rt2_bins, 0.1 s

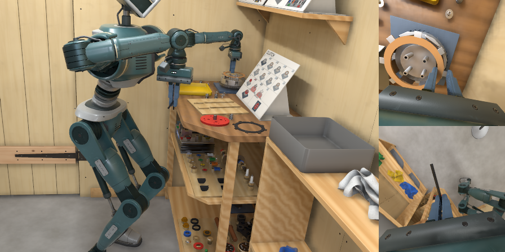R 381 -356 1027, 0 0 -100, -99 -13 0, 4. L 380 711 941, -2 4 -100, -41 91 4, 23. Base. Camera 758 -1472 1388, -25 90 -35, 95 30 7

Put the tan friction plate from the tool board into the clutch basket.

0 128 128 128 128 128 128 254 128 128 128 128 128 128 255 128 128 128
